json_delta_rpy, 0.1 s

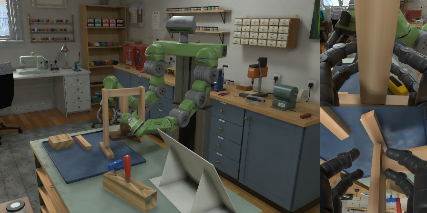R 520 -232 160, 41 22 -89, -62 78 -9, 37, tips 19 -28 146, 18 26 146, -18 25 146, -18 -25 146. L 491 -111 236, -50 -87 3, -87 50 0, 42, tips 19 31 143, 18 -27 144, -18 -27 144, -18 31 145. Base. Camera 1688 1002 747, -78 -56 -28, -58 81 2

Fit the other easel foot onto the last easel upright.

{"right": {"position": {"x": 10.1, "y": -18.4, "z": -12.1}, "rotation": {"roll": -2.9, "pitch": 3.0, "yaw": 3.7}, "grip": 0.36}, "left": {"position": {"x": -0.5, "y": -0.5, "z": 0.2}, "grip": 0.22}}
